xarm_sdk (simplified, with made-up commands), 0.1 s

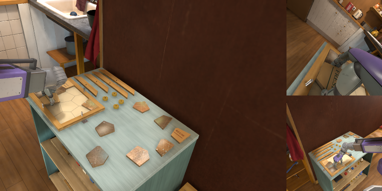R 425 407 30, -2 10 -99, -18 98 10, 65, tips 15 3 122, 24 80 123, 6 86 123, -8 30 71, -17 31 64. Base. Camera 339 -550 719, 46 67 -58, 86 -50 10
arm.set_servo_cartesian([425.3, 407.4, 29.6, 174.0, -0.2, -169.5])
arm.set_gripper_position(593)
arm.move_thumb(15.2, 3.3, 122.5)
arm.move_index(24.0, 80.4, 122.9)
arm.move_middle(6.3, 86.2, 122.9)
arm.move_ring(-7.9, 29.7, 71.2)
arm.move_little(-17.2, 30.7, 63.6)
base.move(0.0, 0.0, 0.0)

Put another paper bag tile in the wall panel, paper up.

arm.set_servo_cartesian([425.2, 407.2, 29.6, 174.1, -0.2, -169.5])
arm.set_gripper_position(458)
arm.move_thumb(14.4, 6.2, 122.3)
arm.move_index(23.9, 77.2, 122.9)
arm.move_middle(6.3, 84.5, 123.0)
arm.move_ring(-8.1, 29.7, 69.9)
arm.move_little(-16.4, 30.9, 64.1)
